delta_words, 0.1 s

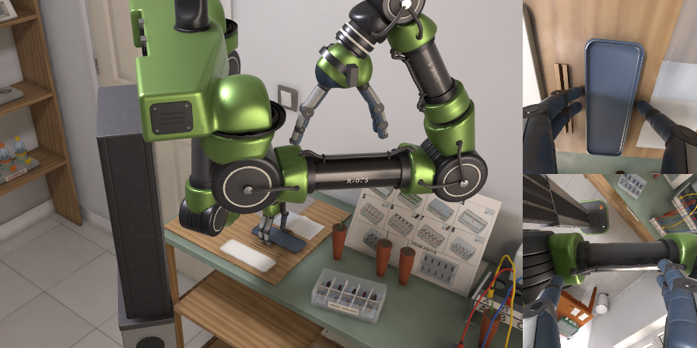R 129 483 893, 0 100 0, 98 0 21, 126, tips 0 -75 146, 12 74 147, -12 74 147. L 40 1249 1599, 2 100 -3, 61 1 79, 75, tips 0 46 145, 12 -46 147, -12 -46 147. Base. Camera 2128, 0 54 84, 100 0 0

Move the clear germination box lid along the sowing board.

R right 0 L right 0 open 3t500502501i500499500m500499500 B500500500
